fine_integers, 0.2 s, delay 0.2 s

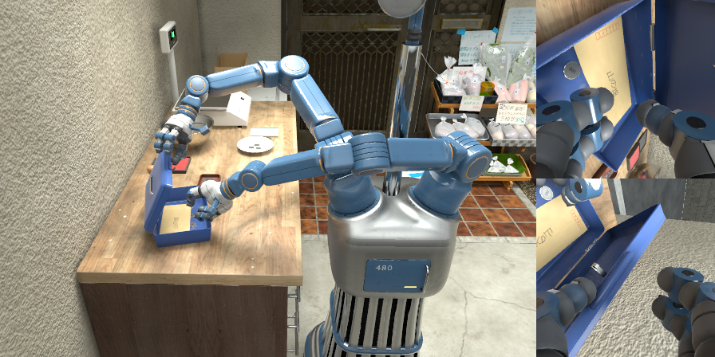R 19 -662 239, 73 -28 -62, 57 -23 79, 50, tips 0 -37 116, 15 36 117, -15 36 117. L 88 -585 97, -17 -79 -58, 1 -60 80, 19, tips 0 21 116, 15 -19 117, -16 -22 117. Camera 1210 -330 853, -86 -4 -51, -3 100 -1
1939,-66193,23925,19137,13043,6410,5035,0,-3725,11571,1530,3571,11717,-1530,3571,11717,8772,-58481,9663,22009,-803,-1976,1911,0,2093,11580,1517,-1909,11703,-1557,-2245,11707

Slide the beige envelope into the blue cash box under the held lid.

1924,-66181,23943,19134,13043,6403,4943,0,-3709,11560,1530,3570,11719,-1530,3571,11718,9449,-52127,12009,21843,-1428,-2203,2888,0,2792,11580,1517,-2593,11698,-1540,-2596,11747
